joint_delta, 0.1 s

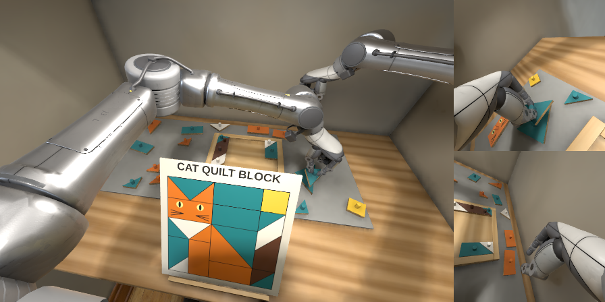R joints 90 58 -82 88 104 -48 -5, 758 -174 189, 0 0 -100, 63 78 1, 11, tips 15 31 134, 16 70 136, 7 47 80, -11 43 71. L joints 91 20 -82 92 105 -45 -24, 536 -206 91, 2 0 -100, 28 96 0, 1, tips 16 -38 135, 18 -61 136, 7 -49 68, -11 -47 60. Torso joints 642. Base. Camera 137 10 546, 69 11 -71, 16 -99 0

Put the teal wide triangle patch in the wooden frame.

R502501501499502497499499t500500500i500500500m500500500r500500500 L466537556503609362261499t501491497i502511496m500500500r500500500 T497 B500500500
